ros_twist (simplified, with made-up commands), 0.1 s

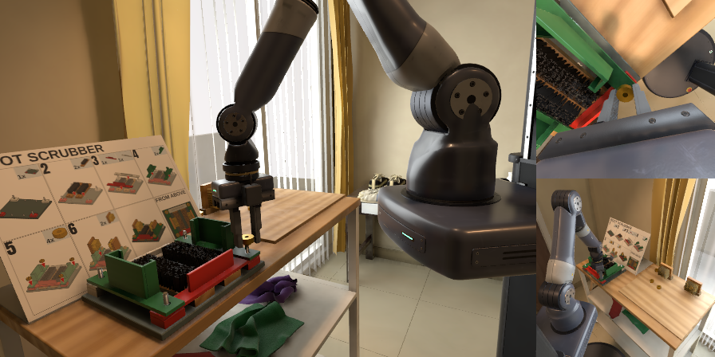R 440 -31 70, 0 0 -100, -89 -45 0, 27. Base. Camera 417 587 314, -4 -98 -20, -100 5 -6

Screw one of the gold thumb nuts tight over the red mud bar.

twist: {linear: {x: -0.004, y: 0.001, z: -0.023}, angular: {x: 0.00, y: 0.00, z: 0.00}}
gripper: {position: 0.000}
cmd_vel: {linear: {x: 0.000, y: 0.000}, angular: {z: 0.00}}
